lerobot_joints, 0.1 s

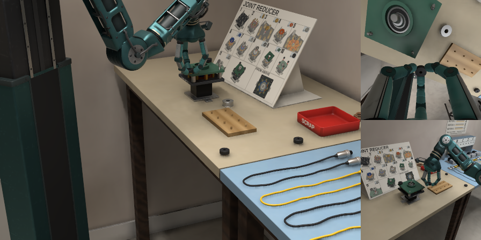R joints -67 16 107 38 -103 126, 172 385 976, 1 0 -100, 72 -70 0, 20, tips 0 -19 152, 16 9 152, -16 9 152. Torso joints 779. Base. Camera 953 -1066 1477, -46 81 -38, 88 48 -3
{"j1.pos": -67.2, "j2.pos": 15.6, "j3.pos": 107.3, "j4.pos": 37.6, "j5.pos": -102.7, "j6.pos": 126.5, "grip.pos": 14, "thumb_x.pos": 0.0, "thumb_y.pos": -19.1, "thumb_z.pos": 151.6, "index_x.pos": 15.7, "index_y.pos": 9.1, "index_z.pos": 152.0, "middle_x.pos": -15.5, "middle_y.pos": 9.0, "middle_z.pos": 152.1, "t1.pos": 779.0, "forward.pos": 0.0, "left.pos": 0.0, "turn_left.pos": 0.0}

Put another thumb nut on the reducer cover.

{"j1.pos": -68.1, "j2.pos": 20.5, "j3.pos": 102.3, "j4.pos": 41.0, "j5.pos": -106.7, "j6.pos": 121.2, "grip.pos": 4, "thumb_x.pos": 0.0, "thumb_y.pos": -12.0, "thumb_z.pos": 148.5, "index_x.pos": 5.3, "index_y.pos": 2.4, "index_z.pos": 146.6, "middle_x.pos": -5.1, "middle_y.pos": 2.3, "middle_z.pos": 146.7, "t1.pos": 779.0, "forward.pos": 0.0, "left.pos": 0.0, "turn_left.pos": 0.0}
